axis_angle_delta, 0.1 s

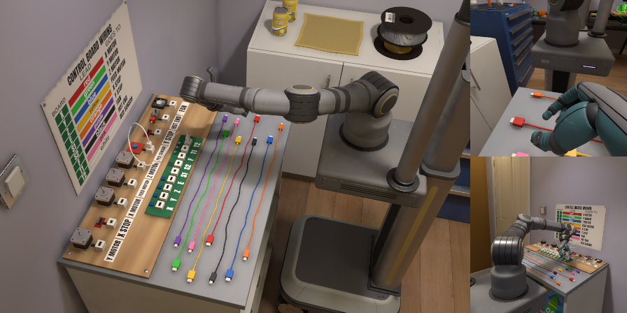R 448 17 959, 0 -65 -76, -98 16 -14, 12, tips 12 23 104, 13 57 105, 5 37 62. Base. Camera 173 1101 1960, 17 -65 -74, -97 -26 0

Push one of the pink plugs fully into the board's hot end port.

position: 1.1 -0.4 -4.0; rotation: -0.59 0.56 0.58 13.0; gripper: 1.2; thumb: 0.0 0.0 0.0; index: 0.0 -0.1 0.0; middle: 0.0 0.0 0.0
base: 0.0 0.0 0.0
